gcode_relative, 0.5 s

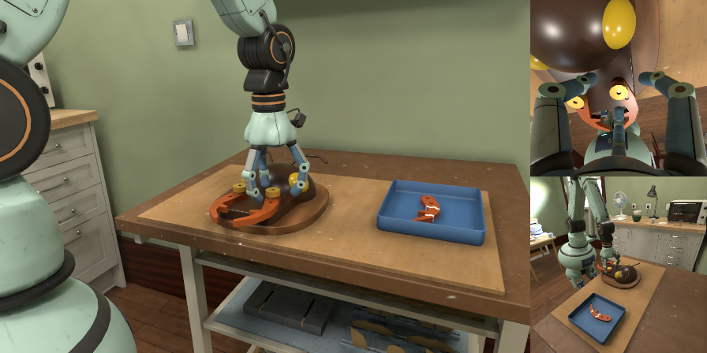R 374 -93 78, 0 0 -100, -65 -76 0, 67, tips 0 -42 147, 36 20 147, -35 21 147. Base. Camera -185 -430 331, 80 50 -33, 52 -85 -5

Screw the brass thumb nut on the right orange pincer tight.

G91 G1 X-0.1 Y0.0 Z8.5 A0.0 B0.0 C0.0 S70.5
